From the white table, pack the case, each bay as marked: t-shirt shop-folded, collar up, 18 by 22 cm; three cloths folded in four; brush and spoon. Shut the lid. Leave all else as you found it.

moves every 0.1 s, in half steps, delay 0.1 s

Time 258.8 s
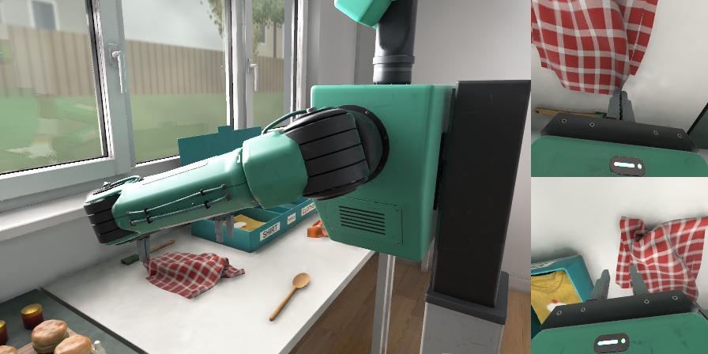C514 R471613508501600500442501418037e545541562 L411624493500600500442500418002e435555404

R472500505 L479494463
R463502506 L478494462
R455504505 L481496462
R449508504 L479498463
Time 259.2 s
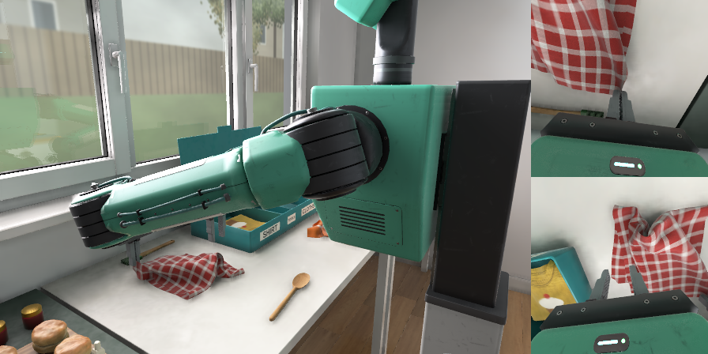C514 R464614509501600500442500418037e542542560 L406623486500600500442500418002e433554398

R446508506e461504469 L481498467
R450508508e465500471 L485498472
R454508508 L485500472
R459508507 L486500473
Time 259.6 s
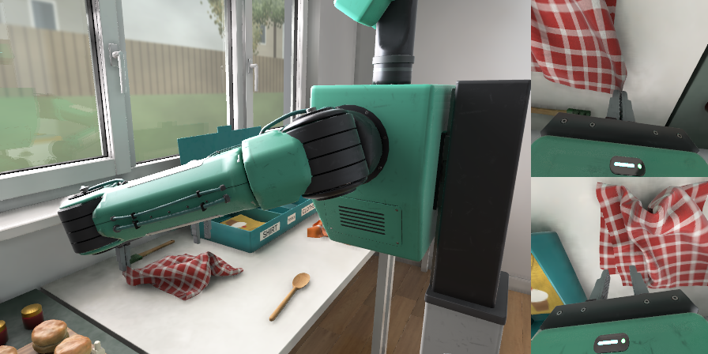C514 R451617511501600500442501418037e533542552 L402624479500600500442500419002e431553391

R466508507 L487500475
R473508507 L487500478
R477510506 L489500481
R480510507 L491500480
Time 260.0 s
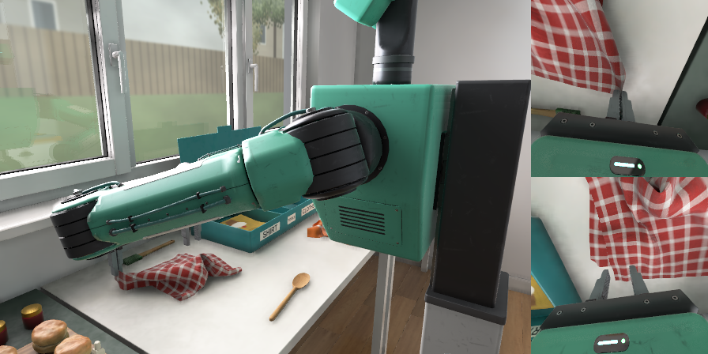C514 R444619513501600500442501418037e528544548 L398624474500600500442500419002e431553387

R482508505 L492502481
R485508506 L493502483
R486508505 L495502486
R488506504 L494500487
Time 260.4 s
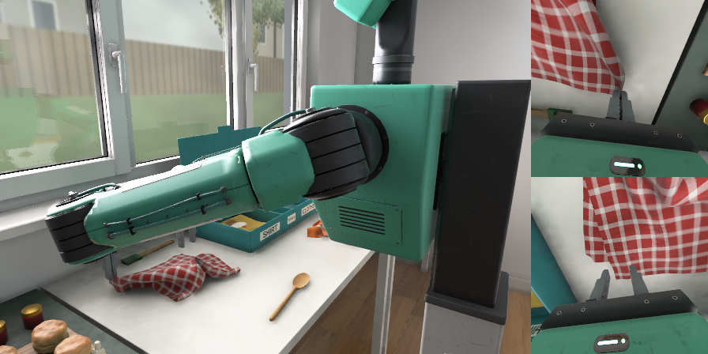C514 R440621514501600500442501418037e526546545 L396625470500600500442500418002e431554384

R491504504 L495500489
R493506505 L496502488
R492506503 L498502490
R492504503 L497500492
